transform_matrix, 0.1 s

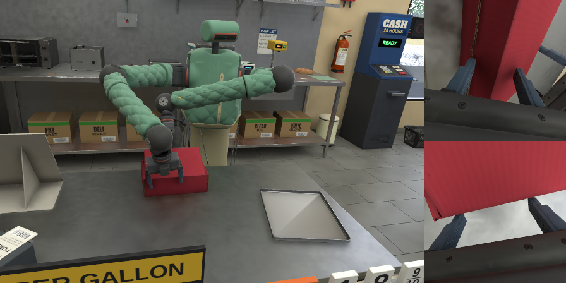R 928 -153 867, -30 6 -95, -27 95 14, 100. L 775 -166 915, 49 14 -86, 83 24 50, 62. Base. Camera 1923 1 1445, -93 1 -38, -2 100 6
right matrix: -0.913 -0.275 -0.300 0.928 -0.305 0.951 0.058 -0.153 0.270 0.144 -0.952 0.867; gripper: 0.100
left matrix: -0.276 0.830 0.485 0.775 0.961 0.238 0.139 -0.166 0.000 0.505 -0.863 0.915; gripper: 0.062
base: 0.000 0.000 0.000

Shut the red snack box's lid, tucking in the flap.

right matrix: -0.913 -0.276 -0.301 0.928 -0.306 0.950 0.057 -0.153 0.270 0.144 -0.952 0.867
left matrix: -0.276 0.887 0.371 0.758 0.961 0.254 0.108 -0.171 0.001 0.387 -0.922 0.929
